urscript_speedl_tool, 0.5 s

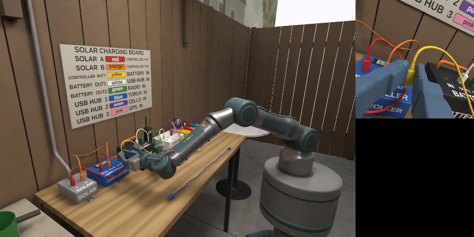R -242 401 843, -77 10 63, 63 -10 77, 11. Base. Camera 513, 0 27 96, 100 0 0

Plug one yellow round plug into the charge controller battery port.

speedl(in_tool([-0.020, -0.010, 0.086, -0.07, 0.09, 0.16]), a=5)
rq_move(255)
set_base([0.000, 0.000, 0.000])
